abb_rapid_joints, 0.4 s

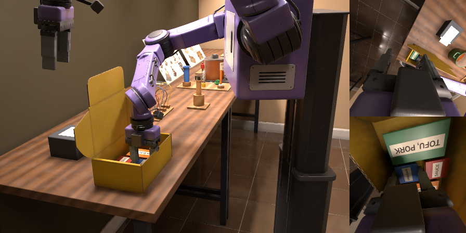R joints 75 10 74 94 -81 -87 42, 383 51 24, 0 0 -100, 95 -31 0, 52. L joints 153 19 25 91 -11 -76 48, 553 201 371, 15 0 -99, 0 -100 0, 80. Torso joints 826. Base. Camera 246 1000 508, 4 -94 -33, -100 -3 -3
T_ROB_R: MoveAbsJ [75.1,9.5,73.8,93.8,-81.4,-86.7,41.9], vmax, fine, tool0;
T_ROB_R: g_MoveTo 51.6;
T_ROB_L: MoveAbsJ [152.6,18.9,25.2,90.9,-11.0,-76.2,48.1], vmax, fine, tool0;
T_ROB_L: g_MoveTo 80.4;
Set_torso [825.6];
Set_base [0.0,0.0,0.0];

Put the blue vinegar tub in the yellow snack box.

T_ROB_R: MoveAbsJ [75.1,9.5,73.8,93.8,-81.6,-86.6,42.0], vmax, fine, tool0;
T_ROB_R: g_MoveTo 66.6;
T_ROB_L: MoveAbsJ [152.7,18.9,25.2,90.9,-11.0,-76.2,48.1], vmax, fine, tool0;
